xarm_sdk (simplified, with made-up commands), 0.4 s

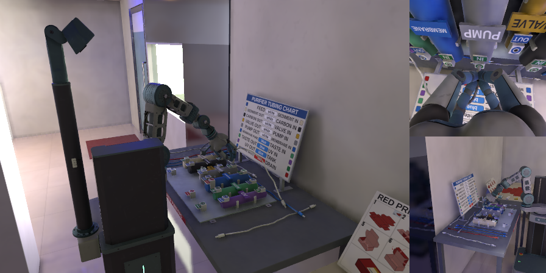R 191 -575 129, -9 -61 -79, 75 -56 35, 5, tips 0 -9 158, 11 0 159, 0 16 157, -15 0 156. Base. Camera -1074 139 728, 87 -39 -32, -41 -91 -2
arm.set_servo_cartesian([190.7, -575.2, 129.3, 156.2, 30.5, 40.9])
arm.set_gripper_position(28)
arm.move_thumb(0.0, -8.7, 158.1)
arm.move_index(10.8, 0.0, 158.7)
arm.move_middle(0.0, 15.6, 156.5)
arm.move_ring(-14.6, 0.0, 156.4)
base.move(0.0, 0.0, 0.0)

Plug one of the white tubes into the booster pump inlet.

arm.set_servo_cartesian([190.7, -574.6, 118.9, 156.2, 30.6, 40.9])
arm.set_gripper_position(0)
arm.move_thumb(0.0, -1.5, 154.6)
arm.move_index(0.0, 0.0, 153.3)
arm.move_middle(0.0, 9.4, 153.6)
arm.move_ring(-8.1, 0.0, 153.7)
base.move(-0.2, 0.0, 0.0)
